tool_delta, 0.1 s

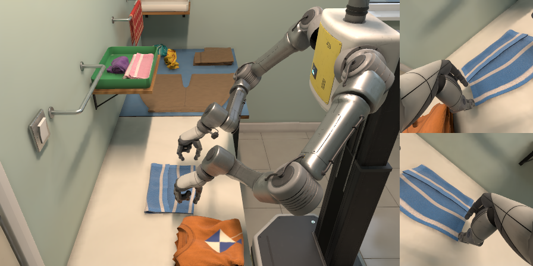R -50 920 1151, 1 100 0, -100 1 -1, 23, tips 14 23 134, 17 78 135, 7 47 80, -10 44 72. L -50 920 906, 0 100 0, 100 0 -2, 23, tips 14 -23 134, 16 -78 136, 7 -47 80, -11 -44 71. Base. Camera 984, 0 57 82, 100 1 0

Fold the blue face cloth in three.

R501489500500500500501t500500500i500499500m500499499r500500500 L500512500500500500499t500500500i500500500m500500499r500500499 B509500500
